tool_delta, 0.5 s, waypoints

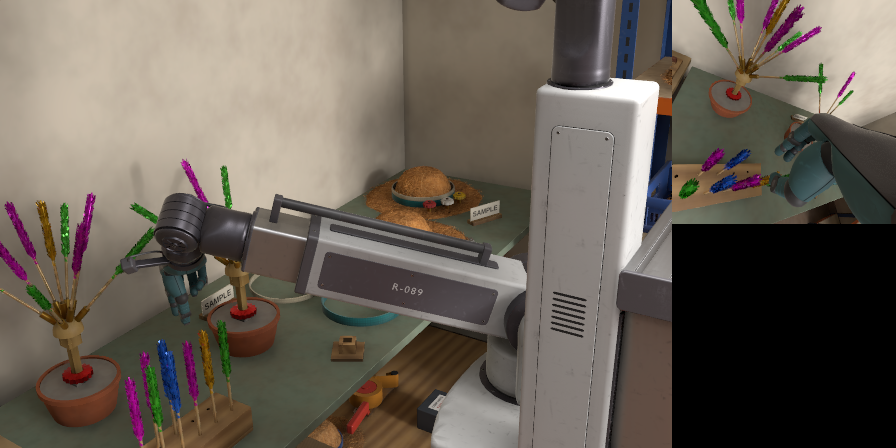R -291 639 1142, 5 100 0, -36 2 93, 24, tips 15 28 122, 24 67 123, 7 67 123, -9 32 78, -18 32 70. Base. Camera 1696, -2 40 92, 100 5 0

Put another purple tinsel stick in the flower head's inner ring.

R502488519498506506501t500500500i500500499r500499499l501500500 B500500500
